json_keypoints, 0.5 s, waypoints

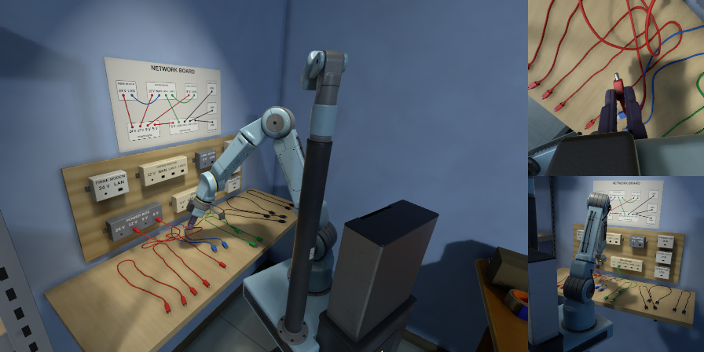R 401 322 975, 12 42 -90, 96 -27 -1, 10. Base. Camera -395 556 1496, 76 -54 -36, -56 -83 6
{"arm": {"points": [386.9, 271.9, 1083.0, 386.1, 326.5, 975.1, 415.3, 318.2, 974.9]}, "base": [0.0, 0.0, 0.000]}

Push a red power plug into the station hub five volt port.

{"arm": {"points": [432.0, 261.7, 1083.3, 468.1, 301.4, 975.6, 479.8, 285.2, 975.4]}}
